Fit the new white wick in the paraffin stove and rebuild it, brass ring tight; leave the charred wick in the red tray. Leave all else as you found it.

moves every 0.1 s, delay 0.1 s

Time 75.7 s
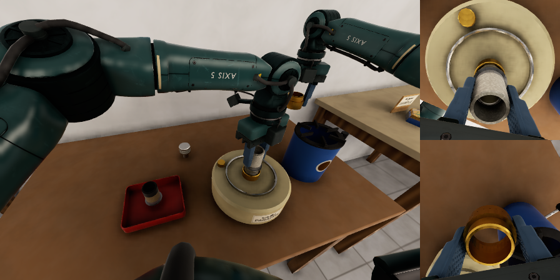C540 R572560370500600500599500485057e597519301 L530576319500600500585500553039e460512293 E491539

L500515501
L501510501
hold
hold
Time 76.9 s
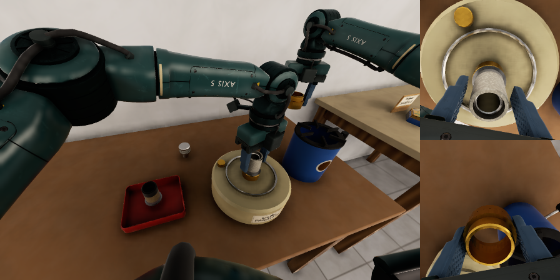C540 R572560370500600500599500485057e597519301 L530578318500600500585500553056e460513293 E491539

L499473501
L494471503500500500513
L483477512
R499500498500499500500 L472488521
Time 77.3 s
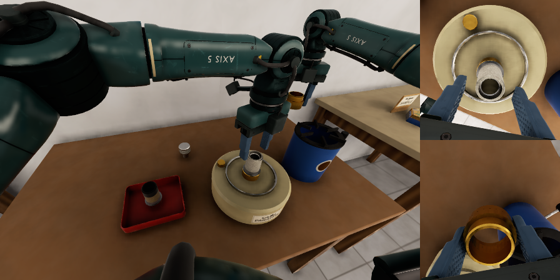C540 R572560370500600500599500485057e597519301 L528567320501600500585500553065e459509292 E491539

R492501491500496500500 L463498527
R484500481500492500500 L460507528
R477501470500488500500 L460515528
R472502463500484500500 L461520527
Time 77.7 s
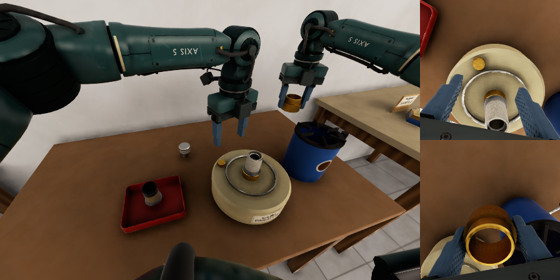C540 R567561364500600500600500494057e600519299 L512567332501600500585500553069e448510293 E491539

R470502462500482500500 L463523526
R468502461500482500500 L463525527
R468503461499482500500 L464525526
R468503460499482500500e502496497 L464525526e487513503
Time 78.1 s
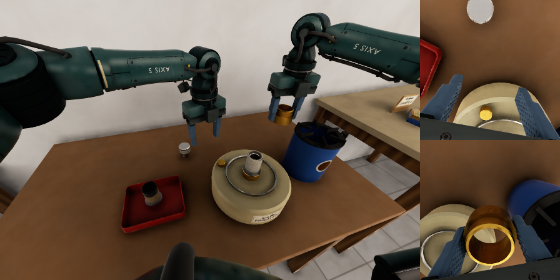C540 R553562347500600501598500521057e605520295 L495578344500600500585500553069e438516296 E491539

R468503460499482500500 L465525526
R468503460500482500500 L467523524
R468504461500482500500 L474518519
R470504463499482500500 L483511512
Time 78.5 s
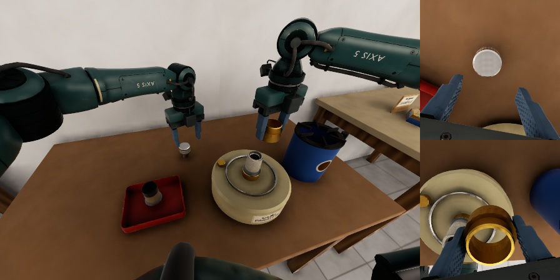C540 R539564329500600501589499546057e605519295 L480588354500600500585500553069e433523297 E491539

R476504470499485501500 L492505506
R484504480500490501500 L498502502
R492502490500495500500
hold
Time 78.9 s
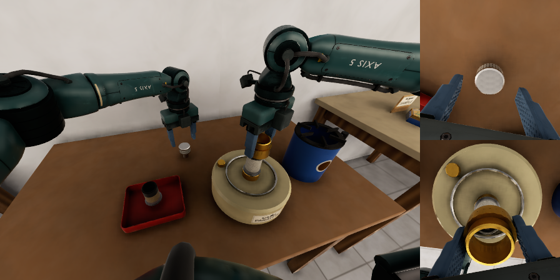C540 R530566317500600500578500563057e602518297 L477590357500600500585500553069e432526297 E491539

hold
R500500500
R500501500 L500501499500500500487
R499507501e500500500 L500510499
R499514501e500502501 L500519500
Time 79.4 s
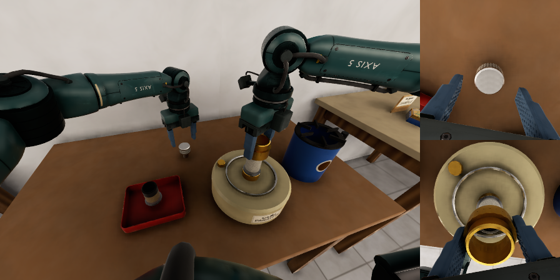C540 R530566317500600500578500563057e601518298 L477590357500600500585500553068e432526297 E491539

R499519501e500506502 L501521500
R500520500e501509502 L501518500
R500517500e501507501 L500515500
R500515500 L500511500
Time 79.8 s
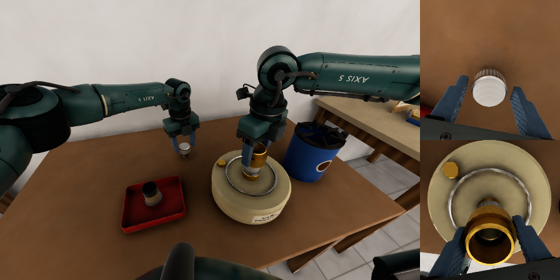C540 R529574317500600500578500563057e601521298 L477599357500600500585500553056e432530298 E491539

R500515500 L500506500
R500517501
R500515500
R500510500
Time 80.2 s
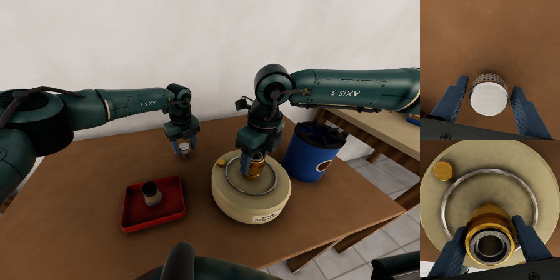C540 R530581317500600500578500563057e602523299 L477602357500600500585500553056e432531298 E491539

R500505500
hold
hold
L500500500500499500460
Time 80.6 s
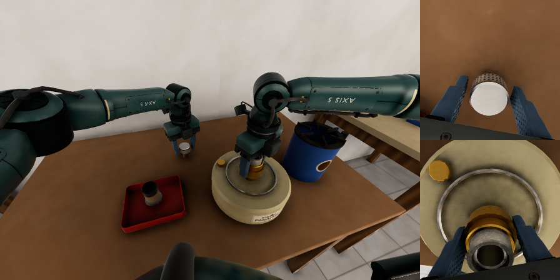C540 R530584317500600500578500563057e602525299 L477602357500600500585500553056e432531298 E491539

L500500500500499500460
L500500500500500500460
L500500500500501500460
L500500500500500500490
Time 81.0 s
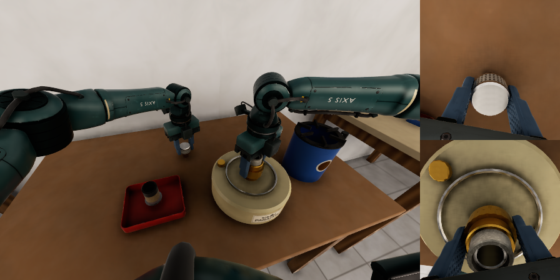C540 R530584317500600500578500563057e602525299 L477602357500600500585500553041e432531298 E491539

L500500500500500500490
L500500500500500500490
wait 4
R500501501501523500500
R500501501501546500500e499496500
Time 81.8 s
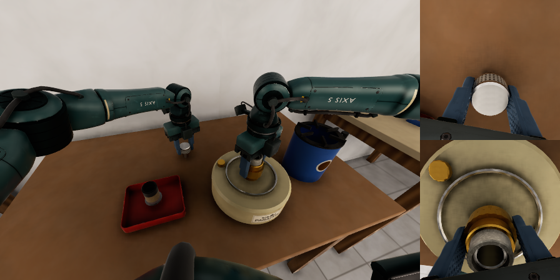C540 R530583317500600500578500563057e602525299 L477602357500600500585500553041e432531298 E491539

R499501501501553500500
R499501501501553500500
R499501501501554501500e499495499
R499501501501554501500
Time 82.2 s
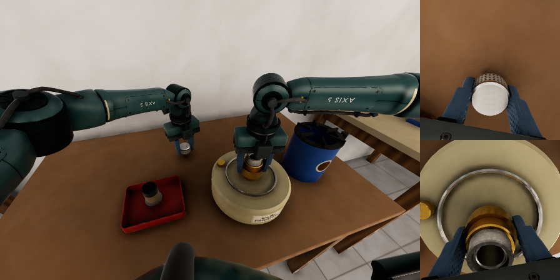C540 R530584317500600500600500494057e602524299 L477602357500600500585500553041e432531298 E491539

R499501501501554501500
R499501501501553501500e499495499
R499501501501553501500
R499501501501554501500
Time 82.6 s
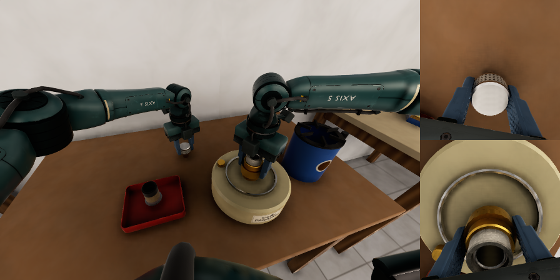C540 R530584317501600499564499423057e601521299 L477602357500600500585500553041e432531298 E491539

R499501501502554501500e500495499
R498501501502554501500
R498501501502554501500
R498501502502554501500e498495499
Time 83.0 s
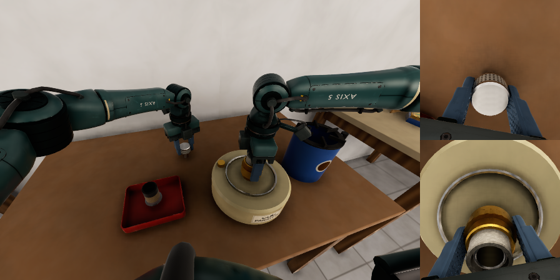C540 R530584317500600499487499401057e601520299 L477602357500600500585500553041e432531298 E491539

R499501502502554500500
R499501502502554500500
R499501502502554500500e497492499
R499501502502553500500
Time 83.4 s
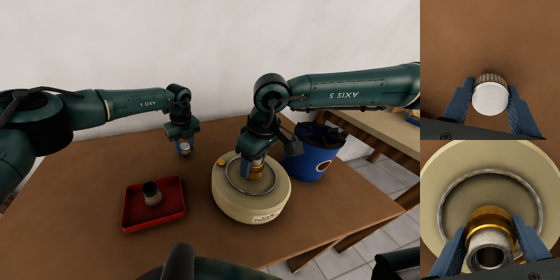C540 R530584317500600499419499442057e601518298 L477602357500600500585500553041e432531298 E491539

R499501502501553500500
R499501502501554500500
R499501502501554500500e495492500
R499501502501554500500
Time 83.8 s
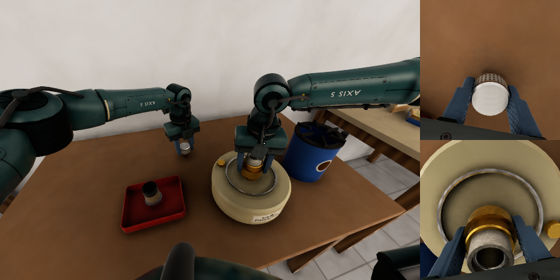C540 R530584317500600499402500519057e600516298 L477602357500600500585500553041e432531298 E491539

R499501502501554500500
R499501502501554500500e497492499
R499501502501554500500
R499501502501550500511
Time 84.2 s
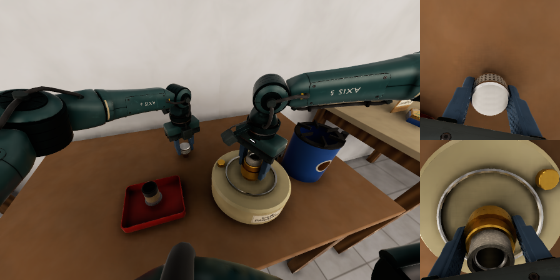C540 R530584317500600499447501585057e599512297 L477602357500600500585500553041e432531298 E491539

R499501502501532501500
R499501501
hold
R500500500500496499500
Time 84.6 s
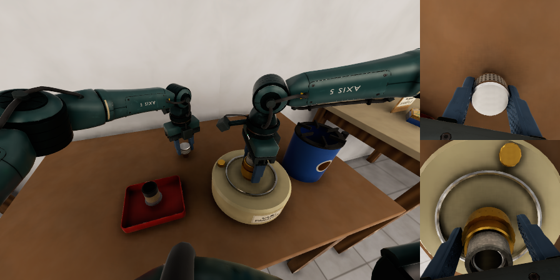C540 R529584317500600500492500600068e599511297 L477602357500600500585500553041e432531298 E491539

R500500500500478499500
R500500500500459500500e502503500
R501500500500451500500
R500500500500449500500
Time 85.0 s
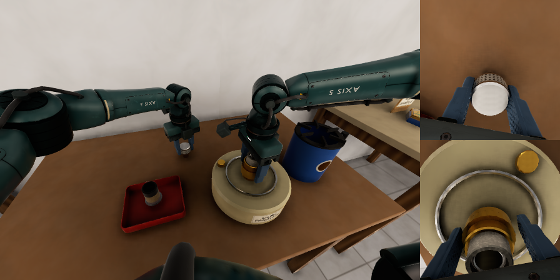C540 R529584317500600500461500592068e599512297 L477602357500600500585500553041e432531298 E491539

R500500500500448499500
R500500500500448499500e501504501
R500500500499449499500
R500500500499449500500
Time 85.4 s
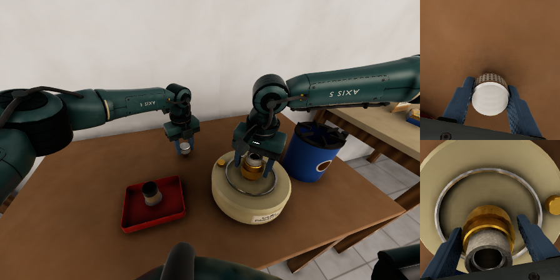C540 R529584317500600500407500538068e600514297 L477602357500600500585500553041e432531298 E491539

R500500500500449500500
R500500500500449500500e500503501
R500500500500448499500
R500500500500448499500
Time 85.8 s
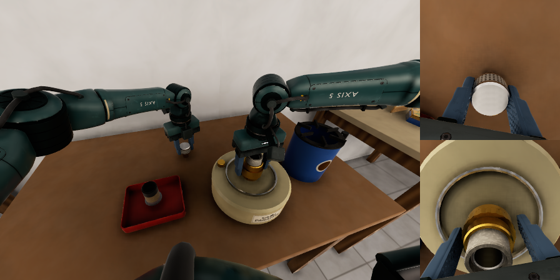C540 R529584317500600500408500462068e600517298 L477602357500600500585500553041e432531298 E491539

R501501500499448500500
R500500500499449500500e502504500
R500500500500449500500
R500500500500449500500
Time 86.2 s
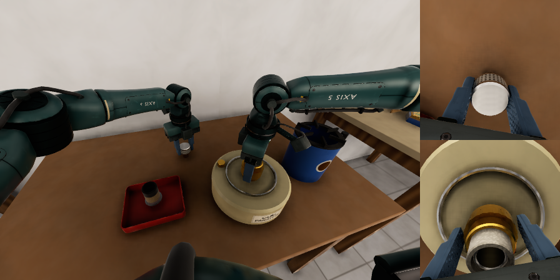C540 R529584317500600500462500408068e601519298 L477602357500600500585500553041e432531298 E491539

R500500500500448499500e500503501
R500500500500449499500
R500500500500449500500
R500501500499449500500e502503500
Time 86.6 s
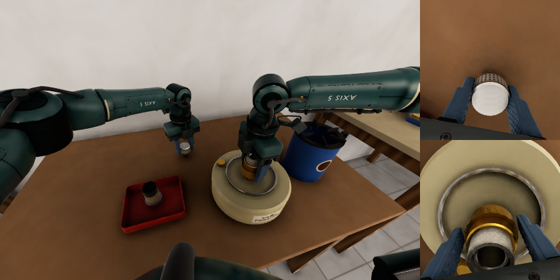C540 R529584317500600500547500412068e602522299 L477602357500600500585500553041e432531298 E491539

R500500500500449499500
R500500500500449499500
R500500500499448500500
R500500500499448500500e501502500
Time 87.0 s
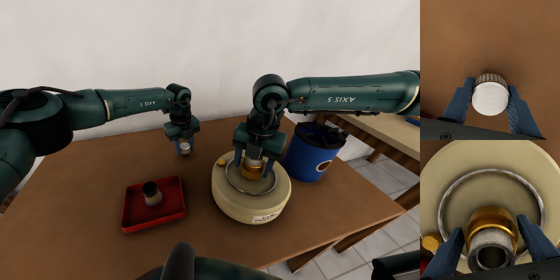C540 R529584317500600500592500461068e601523299 L477602357500600500585500553041e432531298 E491539

R500500500500448499500
R500500500500452499500
R500500500500471500500
R500500500500490500500
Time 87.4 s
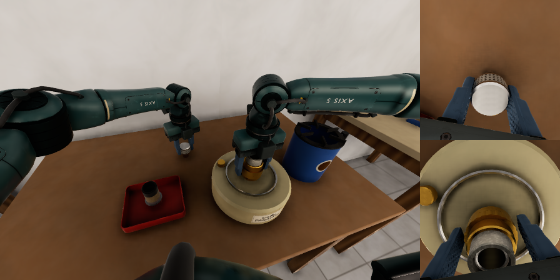C540 R529584317500600500591500541068e602525299 L477602357500600500585500553041e432531298 E491539

R500500500
R500500500500500500460
R500500500500501500460
R500500500500501500460
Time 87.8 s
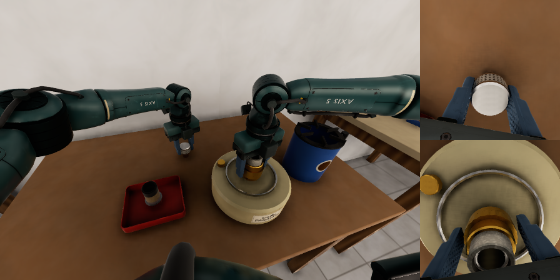C540 R529584317500600500589500545063e602525299 L477602357500600500585500553041e432531298 E491539

R500500500500500500490
R500500500500500500490
R500500500500500500490
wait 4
R500500500500522501500
R500500500500544501500e499495499
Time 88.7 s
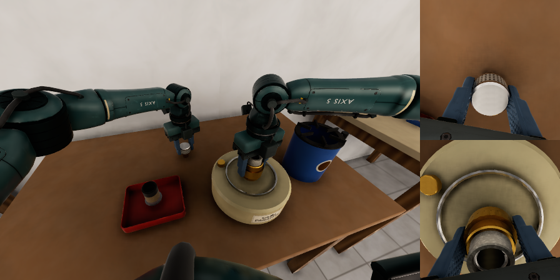C540 R530584317500600500592500540058e602525299 L477602357500600500585500553041e432531298 E491539

R500500500500550501500
R499500500501551501500
R499500500501552501500
R499500500501551501500e499495499
